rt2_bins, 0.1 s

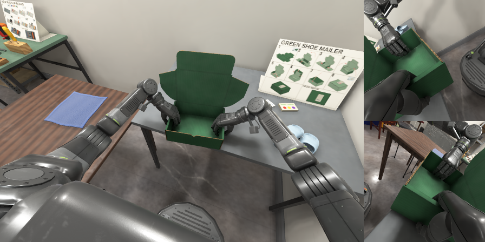R 502 -8 18, -8 5 -100, -11 99 5, 10, tips 17 34 123, 22 57 125, 4 60 123, -12 61 121, -29 61 109. L 462 247 22, -12 3 -99, -12 99 4, 3, tips 17 -48 122, 20 -66 124, 4 -66 123, -13 -66 122, -28 -87 110. Base. Head 20 51. Camera 70 28 625, 58 22 -79, 35 -94 -1

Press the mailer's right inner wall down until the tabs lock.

0 128 128 128 128 128 128 241 127 129 127 128 128 128 128 127 128 128 128 128 128 128 128 128 128 128 128 128 128 254 128 128 128 128 128 128 128 128 128 128 128 128 128 128 128 128 128 128 128 128
